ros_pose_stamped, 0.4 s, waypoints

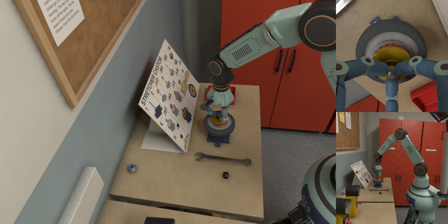R 304 -359 113, 0 -1 -100, 7 -100 1, 12, tips 0 -14 131, 12 6 132, -12 7 132. Base. Camera 522 332 886, -2 -70 -71, -98 14 -11
pose: {position: {x: 0.3044, y: -0.3595, z: 0.1133}, orientation: {x: 0.999, y: 0.036, z: 0.002, w: 0.003}}
gripper: {position: 0.0123}
thumb: {thumb_x: 0.0000, thumb_y: -0.0144, thumb_z: 0.1315}
index: {index_x: 0.0120, index_y: 0.0065, index_z: 0.1320}
middle: {middle_x: -0.0125, middle_y: 0.0071, middle_z: 0.1319}
base: {forward: 0.0000, left: 0.0000, turn_left: 0.000}

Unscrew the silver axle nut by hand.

pose: {position: {x: 0.3044, y: -0.3594, z: 0.1144}, orientation: {x: 0.895, y: 0.446, z: 0.000, w: 0.004}}
gripper: {position: 0.0000}
thumb: {thumb_x: 0.0000, thumb_y: -0.0096, thumb_z: 0.1284}
index: {index_x: 0.0040, index_y: 0.0018, index_z: 0.1263}
middle: {middle_x: -0.0046, middle_y: 0.0029, middle_z: 0.1267}
base: {forward: -0.0001, left: -0.0001, turn_left: 0.000}
